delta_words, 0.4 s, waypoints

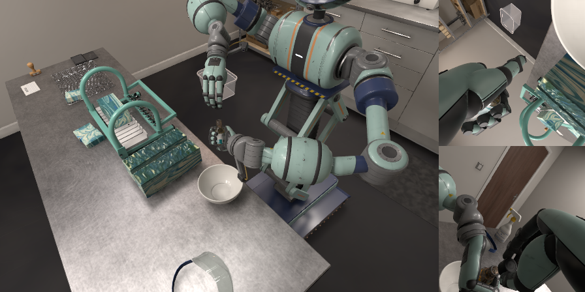R -40 491 643, -6 91 -42, -17 -42 -89, 16, tips 13 27 124, 22 59 126, 4 57 126, -12 52 122. L -103 603 606, -96 11 27, -29 -35 -89, 0, tips 69 -93 80, 22 -33 68, 5 -32 66, -12 -30 62. Camera 775, -5 73 69, 100 7 0

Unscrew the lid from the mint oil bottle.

R right 1 up 19 away 9 tipaway 0 close 15t503515496i498490496m500495498r500500500 L right 10 down 25 near 38 tipaway 10 ccw 4 tipright 10t495497499i501496493m500495491r500497495
